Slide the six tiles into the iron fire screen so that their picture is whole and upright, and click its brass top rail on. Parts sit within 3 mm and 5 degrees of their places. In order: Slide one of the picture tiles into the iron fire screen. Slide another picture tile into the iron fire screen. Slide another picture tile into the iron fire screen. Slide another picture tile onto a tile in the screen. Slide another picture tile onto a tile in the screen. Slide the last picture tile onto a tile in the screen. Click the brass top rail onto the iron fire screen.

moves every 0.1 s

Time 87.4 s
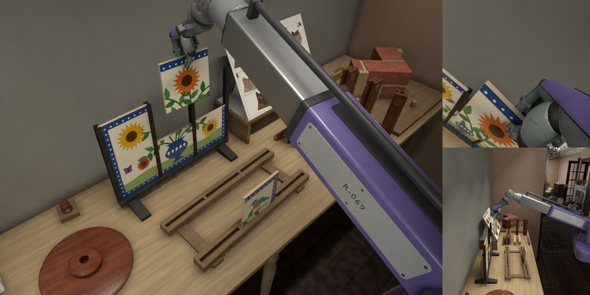C542 R474606455503600503431500572003t517540621i523560622m505558622r492529570l484530562e508566414

R477457514499497502500
R476469515499497503500
R477483515500498503500
R481494514500498503500
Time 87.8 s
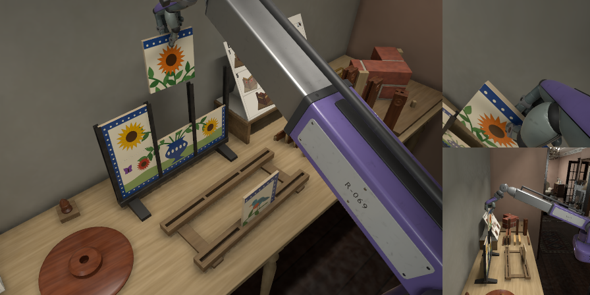C542 R464596461500600502428499570003t517540621i523560622m505558622r492529570l484530562e501555422

R488501509
R496504504
R500504501
R502503500
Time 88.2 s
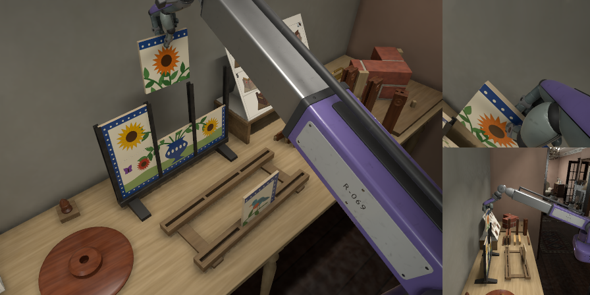C542 R461599463499600502428498569003t517540621i523560622m505558622r492529570l484530562e498557425

R502501500
R502500499
hold
R501499499
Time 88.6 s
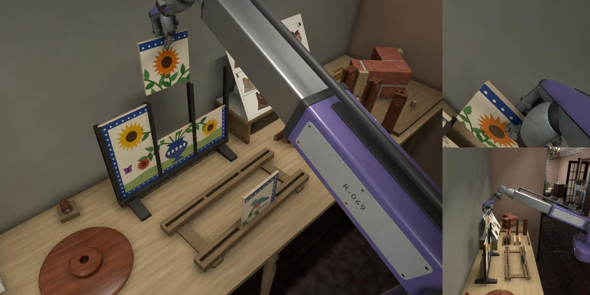C542 R461600463499600502428498569003t517540621i523560622m505558622r492529570l484530562e498558425

hold
hold
hold
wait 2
R503497499
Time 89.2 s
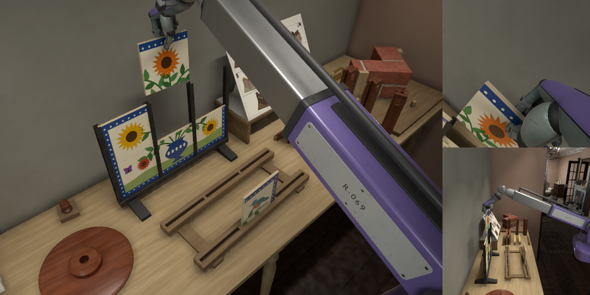C542 R461600463499600502428498569003t517540621i523560622m505558622r492529570l484530562e498558425

hold
hold
hold
hold
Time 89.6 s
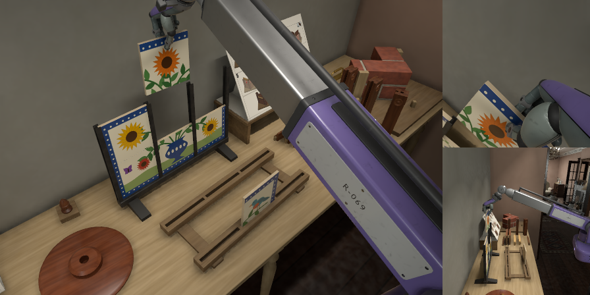C542 R461600463499600502428498569003t517540621i523560622m505558622r492529570l484530562e498558425

R503499499500498501500
R504502499499497502500
R504503499499496503500
R503504499499497503500
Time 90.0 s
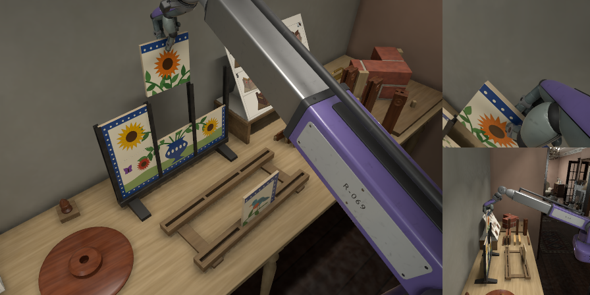C542 R462601463497600501425497566003t517540621i523560622m505558622r492529570l484530562e500559426

R502503498
R502504499
R502503499
R502503500
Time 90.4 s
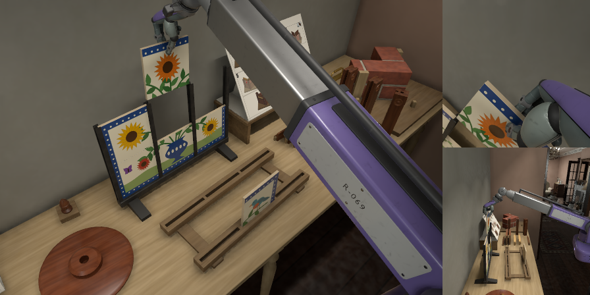C542 R462604462495600501425496566003t517540621i523560622m505558622r492529570l484530562e501562426

R503503501
R503503501501500500500
R502503499501499499500
R501503498501500499500
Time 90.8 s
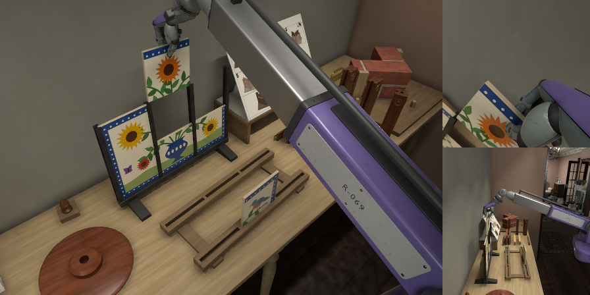C542 R462606463496600501424496565003t517540621i523560622m505558622r492529570l484530562e501564426

R500503497502500499500
R499502497502500499500
R499502497
R499503497501500499500
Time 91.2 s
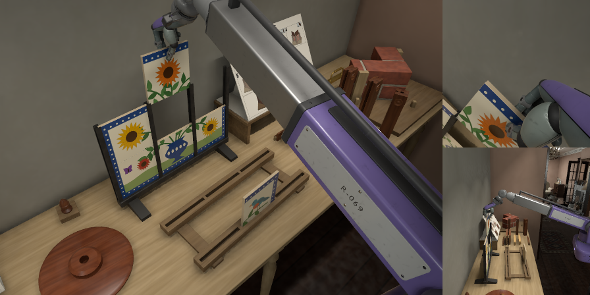C542 R461608462497600503424496565003t517540621i523560622m505558622r492529570l484530562e500565425

R499503497501500498500
R500502498
R501499499
hold
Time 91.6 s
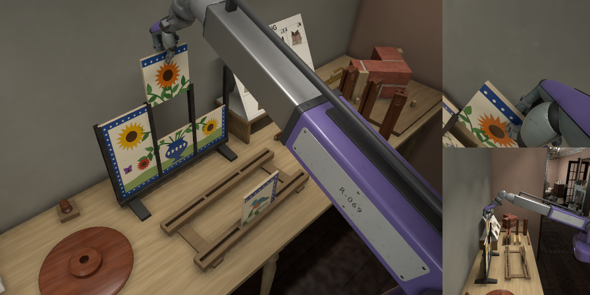C542 R461609461499600504424497565003t517540621i523560622m505558622r492529570l484530562e499567424

hold
R502504499
R502511499
R502522499
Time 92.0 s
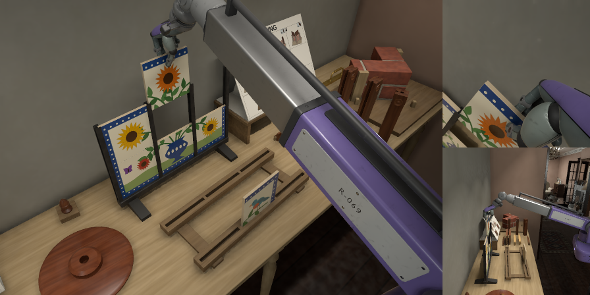C542 R461613461499600504424497565003t517540621i523560622m505558622r492529570l484530562e499569424

R501530500
R501540500
R502544499
R502542499
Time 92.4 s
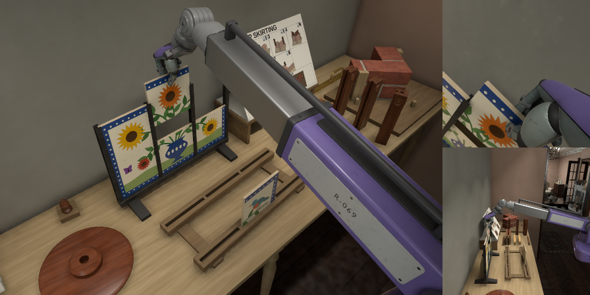C542 R461630461499600504424497565003t517540621i523560622m505558622r492529570l484530562e499582423

R502537499
R502529499
R502522499
R501514499
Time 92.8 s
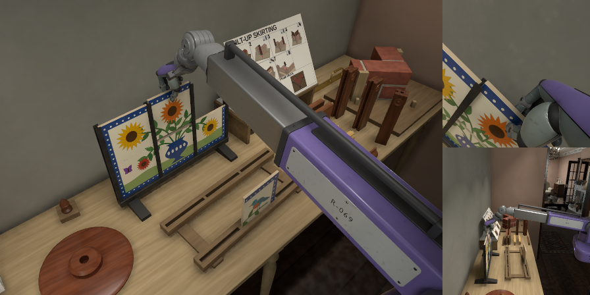C542 R461642461499600504424497565003t517540621i523560622m505558622r492529570l484530562e499594423

R501508499
R501503499
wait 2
Rt502519491i499492498m500490495r500500498l500500502
Rt500507497i500497499m500496498r500500499l500500501
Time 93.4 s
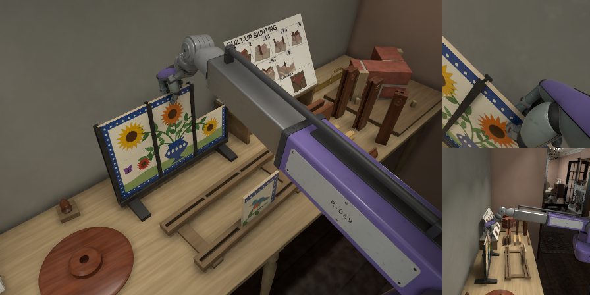C542 R461644461499600504424497565004t517540621i523560622m504558622r492529570l483529562e499596423

Rt500499500i500501500m500501500r499500500l501500500
R502498500r499500500l501500500
Rt500499500i500501500m500501500r500500499
R502497500m500501500r500500499
R501491499t500498500i500503500m500503500
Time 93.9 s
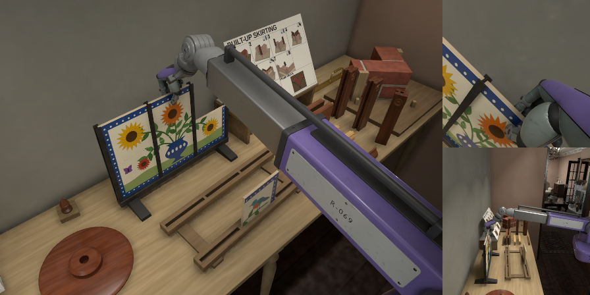C542 R461643461499600504424497565008t517538622i524562622m505560623r492529570l483529561e499596423

R501483499t499491500i500507500m500506500r500501502l500500502
R501471498t499487500i500511500m501510500r500501503l499501504
R502463494t499487500i500511500m501509500r499502505
R501466477r499501503l499503506
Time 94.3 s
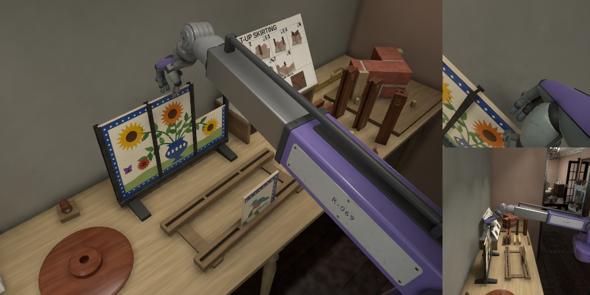C542 R461634461499600504424497565029t516527622i524572623m505569623r492530573l482530564e499588422

R500475459501501500500i500502500m501503500r500501503
R499487446r500501503l500502504
R498497442500501500500i500498500
R495506441500501499500i500498500
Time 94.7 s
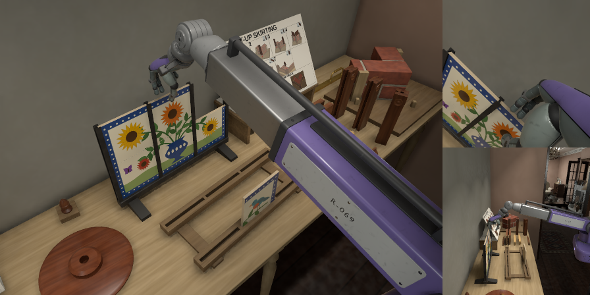C542 R460628442499600505425496566035t515523622i524574623m506572623r491531578l482532569e499583404

R494511442500502499500l500500502
R493515443
R492517444499501500500
R492518444499501499500
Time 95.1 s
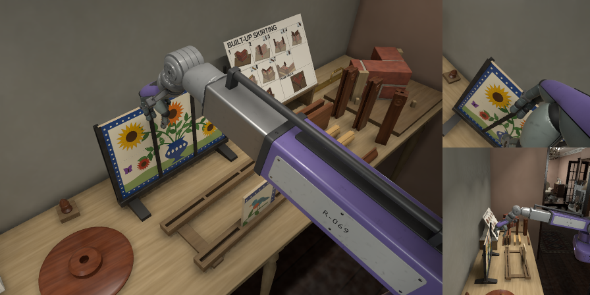C542 R457633419500600506426496568035t515523622i524572622m506572623r491532578l482532570e497589383

R492518444
R493517445500501499500
R493517445500502500500
R493517444
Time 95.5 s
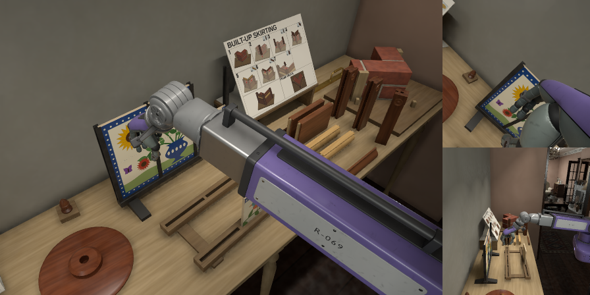C542 R453641397501600506428497569035t515523622i524572622m506572623r491532578l482532570e495595363

R492517444499501500500
R492517445499501499500
R492517448499501499500
R493515452
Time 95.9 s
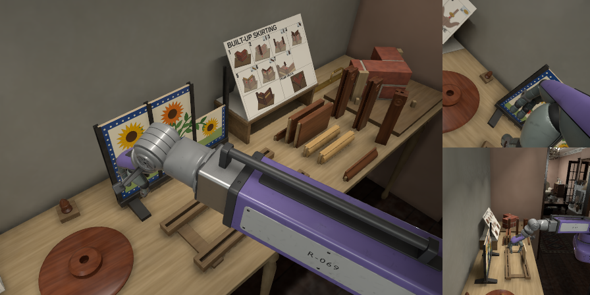C542 R450648376502600506429497570035t515523622i524572622m506572623r491532578l482532570e493601344

R495513458499501500500
R496510466
R497508473
R498505482500500499500
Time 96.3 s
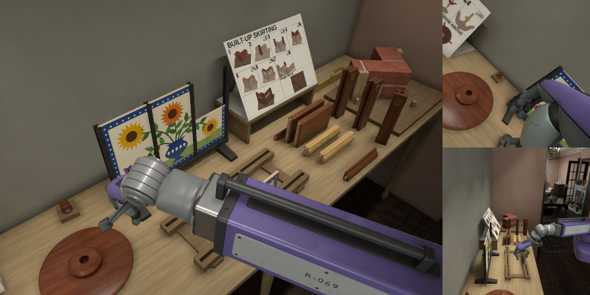C542 R448653361502600506430498571035t515523622i524572622m506572623r491532578l482532570e492605332

R499503489
R500501494
hold
hold
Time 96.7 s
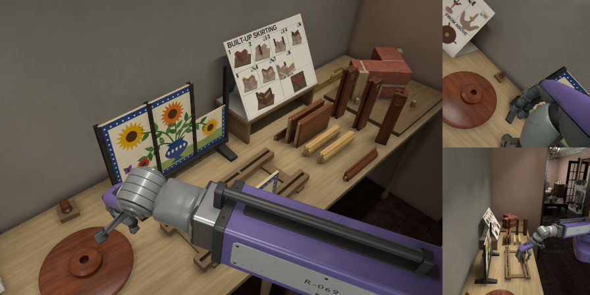C542 R447654358503600506430498571035t515523622i524572622m506572623r491532578l482532570e492605329

hold
hold
hold
R501500501
R500500501
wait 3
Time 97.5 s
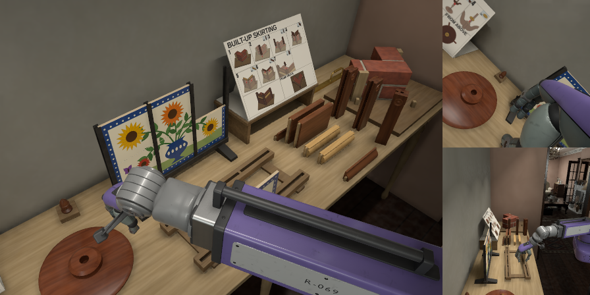C542 R447654358503600506430498571035t515523622i524572622m506572623r491532578l482532570e491605330

B501499500
B503496500
B507491500
B511485500
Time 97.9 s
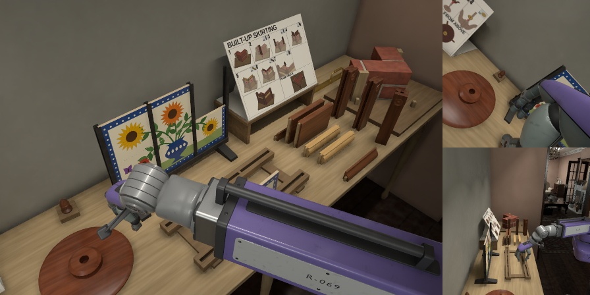C542 R448654361503600506430498571035t515523622i524572622m506572623r491532578l482532570e493605332

B514480500
B517475500
B521470500
B525465499
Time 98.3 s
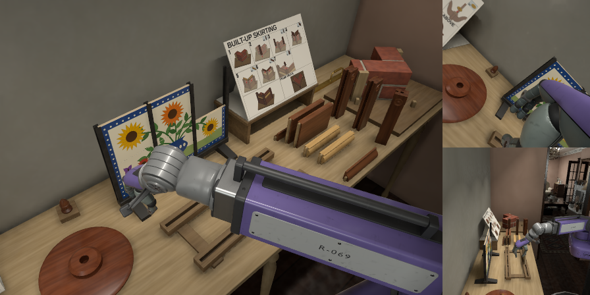C542 R456654373503600506430498571035t515523622i524572622m506572623r491532578l482532570e499605343

B528461499
B530459500
B532455500
B535451499
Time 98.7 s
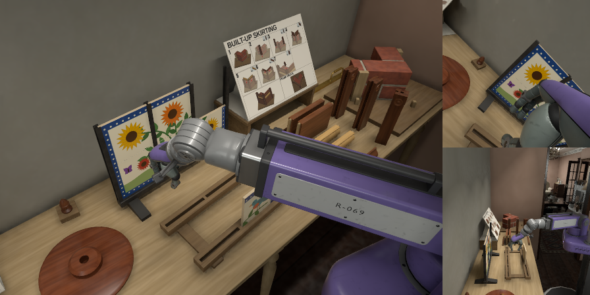C542 R467654393503600506430498571035t515523622i524572622m506572623r491532578l482532570e510605362

B537447499
B539445500
B540444500
B541443499
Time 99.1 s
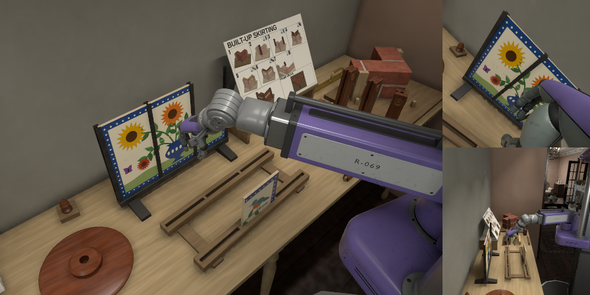C542 R483654419503600506430498572035t515523622i524572622m506572623r491532578l482532570e525605387

B542442499
B543440500
B543440500
B543440499
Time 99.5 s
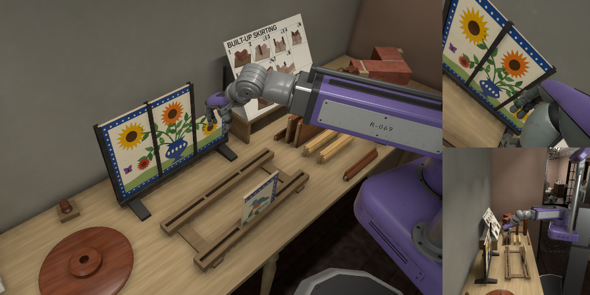C542 R499654447503600506430498572035t515523622i524572622m506572623r491532578l482532570e541605415

B542442499
B541442499
B540443500
B538446500
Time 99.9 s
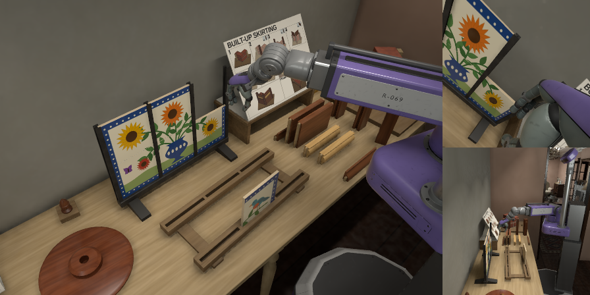C542 R515654473503600505430498572035t515523622i524572622m506572623r491532578l482532570e557605441

B537448499
B536450499
B533454500
B530458500
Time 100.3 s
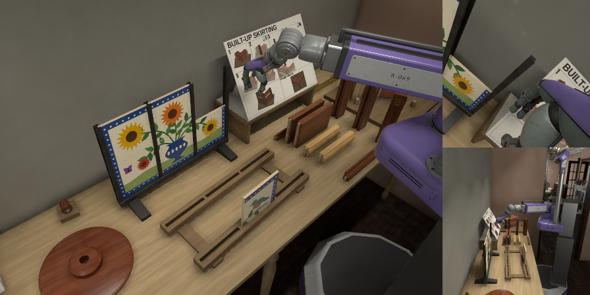C542 R528654496503600505430498572035t515523622i524572622m506572623r491532578l482532570e571605464

R501499499 B527462499
B524466499
B521470500
B518475500
